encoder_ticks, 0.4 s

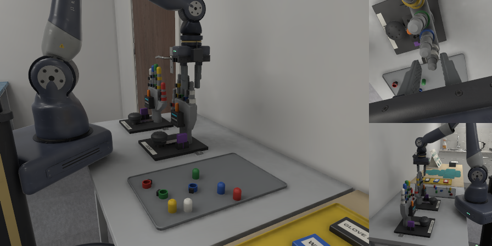R joints 46 21 94 0 65 -101, 333 -285 222, 0 0 -100, 82 -57 0, 34. Torso joints 472. Base. Camera -424 -663 362, 84 45 -30, 47 -88 0
2573,2291,3120,2047,2782,893,34,472,0,0,2048

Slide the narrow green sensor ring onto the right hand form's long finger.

2686,2278,3116,2047,2798,874,34,472,0,0,2048
